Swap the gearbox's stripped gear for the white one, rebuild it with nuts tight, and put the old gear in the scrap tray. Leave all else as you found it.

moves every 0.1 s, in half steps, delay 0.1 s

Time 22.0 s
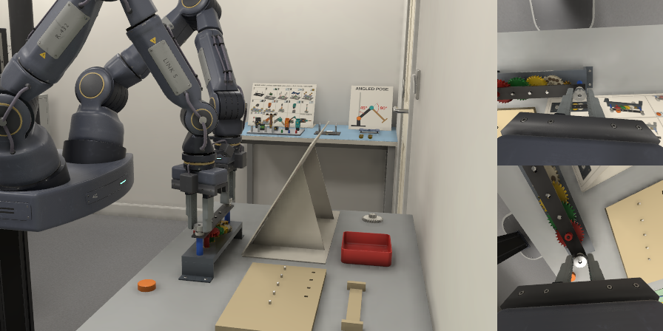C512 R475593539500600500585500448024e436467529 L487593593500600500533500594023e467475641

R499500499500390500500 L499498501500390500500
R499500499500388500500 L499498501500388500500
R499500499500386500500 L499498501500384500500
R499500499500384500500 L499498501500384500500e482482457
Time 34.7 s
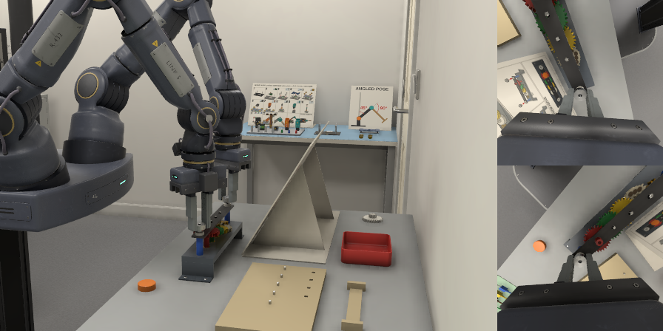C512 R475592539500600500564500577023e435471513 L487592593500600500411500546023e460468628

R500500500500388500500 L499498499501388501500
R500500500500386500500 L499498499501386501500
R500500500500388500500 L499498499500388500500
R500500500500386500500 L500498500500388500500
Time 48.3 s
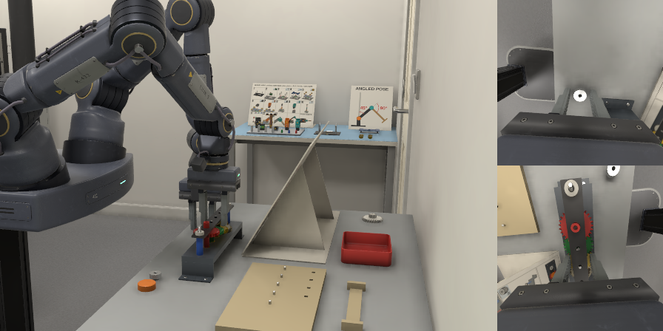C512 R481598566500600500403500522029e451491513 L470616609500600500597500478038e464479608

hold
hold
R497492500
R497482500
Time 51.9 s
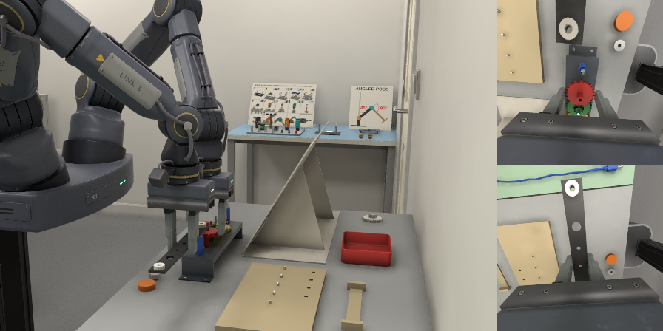C512 R471590499500600500403500522027e414481477 L477598550500600501403500522056e458479597

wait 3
L499488501
L499474501
L499466501
L496468502e488482508
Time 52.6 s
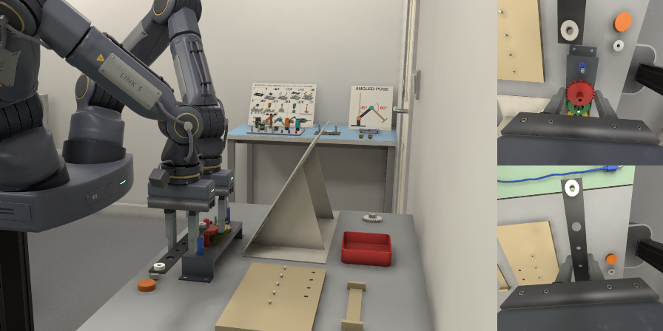C512 R471590499500600500403500522027e414481477 L477596550500600500403500522056e457478598

L481472497e485482502
L464484495e481484497
L447500493e476490484
L436518491e477498472
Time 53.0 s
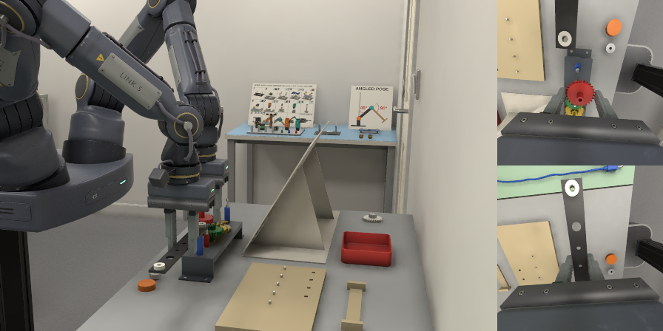C512 R471590499500600500403500522027e414481477 L472591549500600500403500522056e452473597

L431542490e479512457
L433560489e480524447
L441572491499500501500e485538441
L456574493e490544445
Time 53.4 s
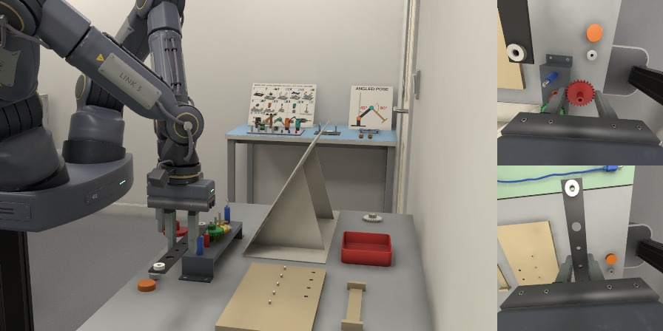C512 R471590499500600500403500522027e414481477 L460599547500600501403500522056e448476590

L474570499e500548455
L490562502
L499538501
L500514503500500500511
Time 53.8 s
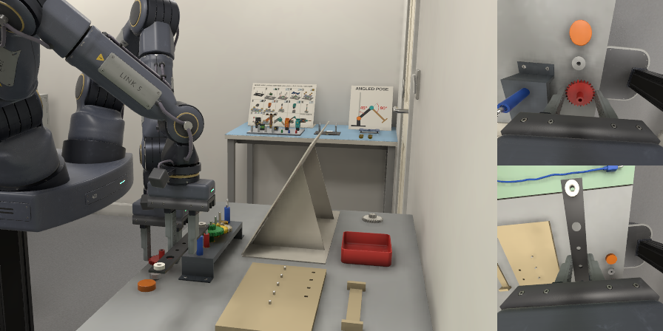C512 R471590499500600500403500522027e414481477 L454614546500600500403500522056e448485580

L499502501
hold
L499500501
hold
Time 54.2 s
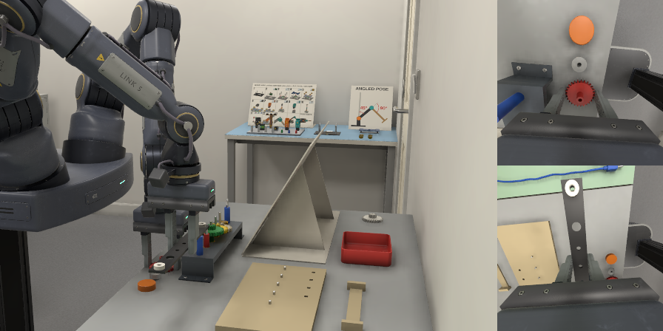C512 R471590499500600500403500522027e414481477 L454617546500600500403500522061e448487579

hold
hold
hold
L499476501
L499450501
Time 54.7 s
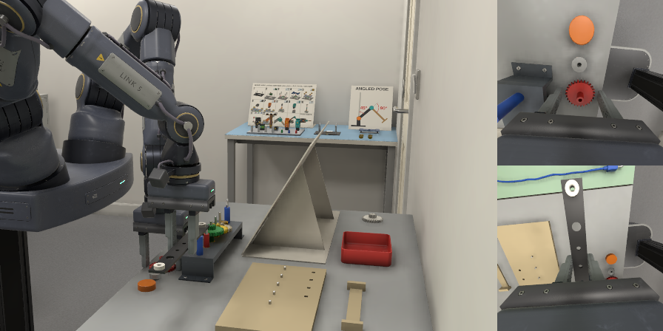C512 R471590499500600500403500522027e414481477 L454616546500600500403500522067e448487579

L497434503
L500428506
L513428509
L528432517
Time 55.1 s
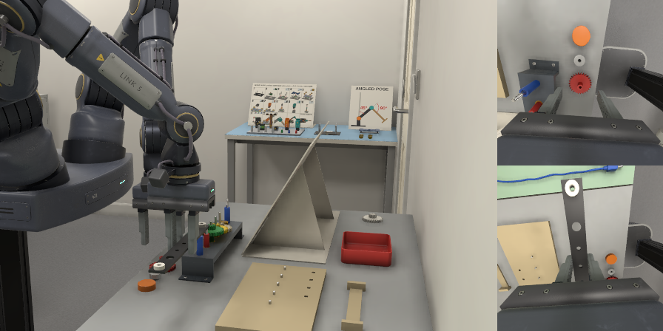C512 R471590499500600500403500522027e414481477 L454602546500600500403500522067e446478585

L553440531
L575454542
L585478546
L581502545
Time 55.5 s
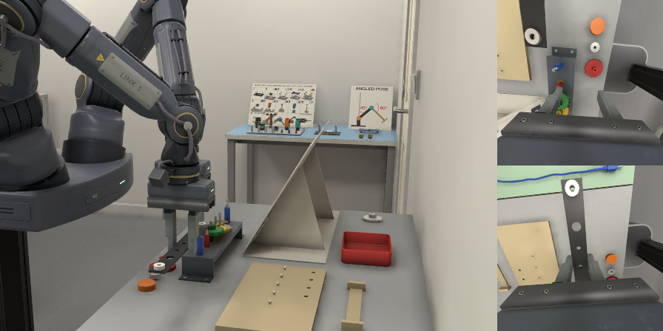C512 R471590499500600500403500522027e414481477 L467591553500600500403500522067e450471598

R499498501 L560538535
L540560525
L518546513
L505518507
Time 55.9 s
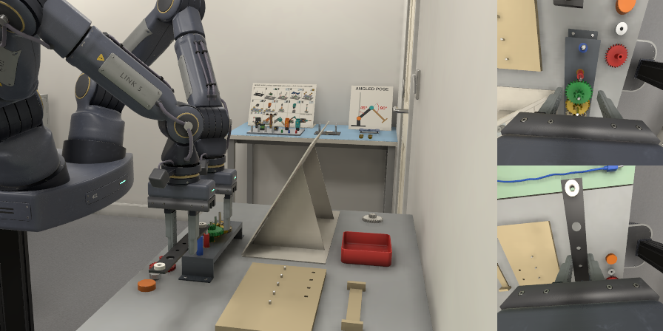C512 R471590499500600500403500522027e414481477 L479600559499600500403499522067e460478601

L499502501
hold
L499498501499500499480
L499500501
hold
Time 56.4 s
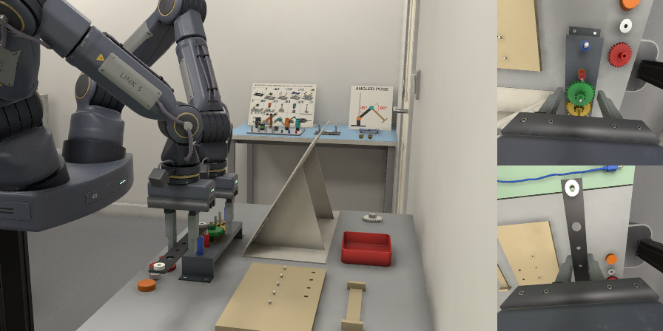C512 R471590499500600500403500522027e414481477 L480601559500600500403500522067e460478601

hold
hold
hold
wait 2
L499482501
